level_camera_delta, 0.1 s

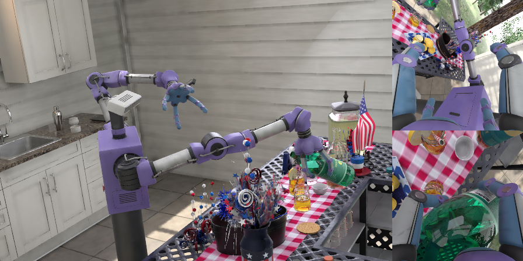R 464 864 2089, 24 97 3, 72 -16 -67, 92, tips 0 -41 176, 81 -6 179, -5 70 180, -35 2 177. L -110 585 2363, 30 42 -86, 39 -87 -29, 195, tips 0 110 179, 110 0 179, 0 -110 179, -110 0 179. Camera 1056, -3 28 96, 100 9 0

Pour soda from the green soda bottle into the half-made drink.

R523514498504515492485t500516494i464507496m510476496r529497485 L499500500t500500500m500500500
